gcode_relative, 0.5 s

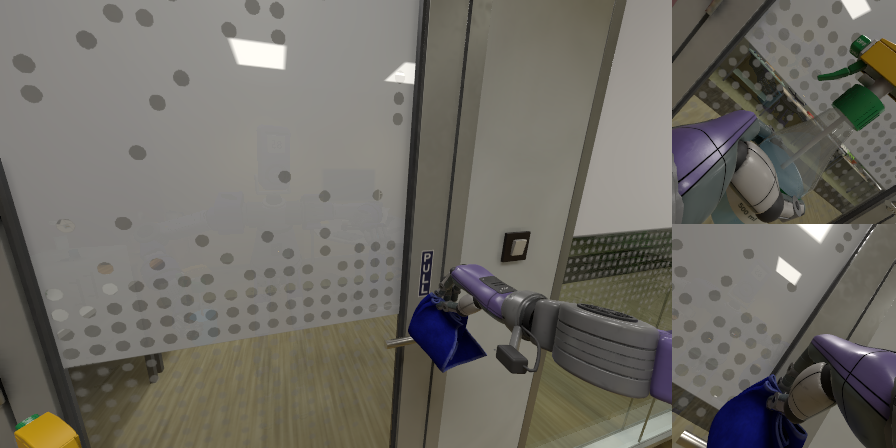R 520 -313 404, 70 2 -72, 72 2 70, 0, tips 23 38 124, 22 55 127, 5 44 124, -12 47 122. L 415 235 202, 34 -93 -14, -94 -34 0, 61, tips 15 -11 124, 20 -88 127, 4 -86 125, -13 -88 121. Base. Head -12 12. Camera 167 -19 645, 96 -20 -21, -21 -98 0

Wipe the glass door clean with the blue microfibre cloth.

T1 G91 G1 X-34.6 Y-14.0 Z10.1 A-0.3 B7.0 C0.4 S0.0
T2 G91 G1 X0.0 Y0.0 Z0.0 A0.0 B0.0 C0.0 S45.7
